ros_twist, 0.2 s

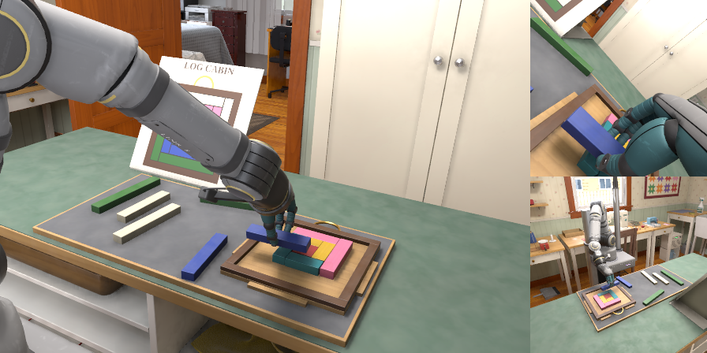R 455 -194 75, 18 1 -98, 98 3 18, 20, tips 13 22 105, 18 53 106, 4 55 105. Base. Camera -163 -468 466, 82 40 -39, 45 -89 4

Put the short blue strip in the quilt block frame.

twist: {linear: {x: -0.052, y: -0.105, z: -0.019}, angular: {x: 0.04, y: -0.33, z: -0.08}}
gripper: {position: 0.005}
thumb: {thumb_x: 0.000, thumb_y: 0.000, thumb_z: 0.000}
index: {index_x: 0.000, index_y: 0.000, index_z: 0.000}
middle: {middle_x: 0.000, middle_y: 0.000, middle_z: 0.000}
cmd_vel: {linear: {x: 0.000, y: 0.000}, angular: {z: 0.00}}
